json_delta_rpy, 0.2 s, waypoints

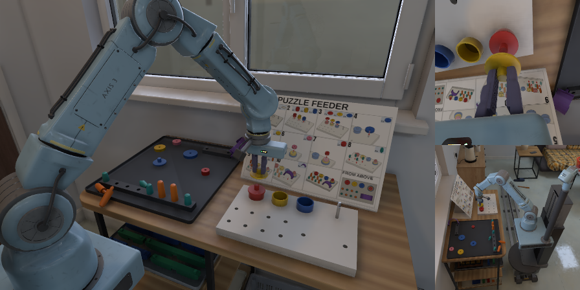R 515 -270 116, 1 0 -100, 0 100 0, 13. Base. Camera -156 -474 532, 81 39 -44, 42 -91 -3

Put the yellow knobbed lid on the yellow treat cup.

{"arm": {"position": {"x": -6.9, "y": -45.7, "z": -5.8}, "rotation": {"roll": -0.1, "pitch": -0.1, "yaw": -0.1}, "grip": 0.00}, "base": {"forward": 0.0, "left": -0.1, "turn_left": 0.0}}
